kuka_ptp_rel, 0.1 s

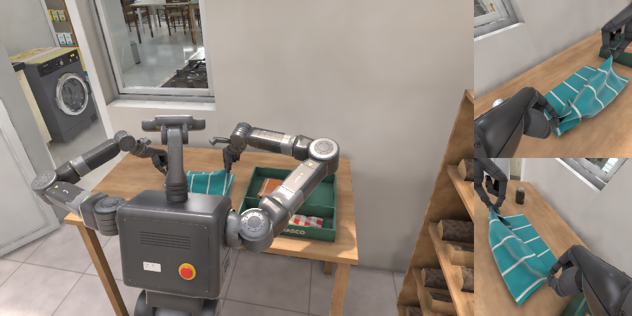R joints 129 37 -95 111 89 -63 54, 520 -36 848, -16 11 -98, 88 46 -9, 0, tips 14 42 123, 17 53 125, 7 45 63, -10 43 56, -22 42 51. L joints 103 74 -70 117 98 -64 33, 499 229 832, -18 -35 -92, -94 32 6, 0, tips 15 -42 123, 17 -53 124, 7 -45 63, -10 -43 56, -22 -42 51. Torso joints 90. Base. Camera -551 -347 1605, 82 21 -53, 20 -98 -6

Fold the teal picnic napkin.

R: PTP_REL {A1 -0.73, A2 -0.94, A3 -0.75, A4 -1.87, A5 -0.13, A6 0.41, A7 -0.35}
L: PTP_REL {A1 0.25, A2 -1.44, A3 -0.63, A4 -0.87, A5 -1.87, A6 -1.01, A7 0.66}
L: GRIP(0.4)
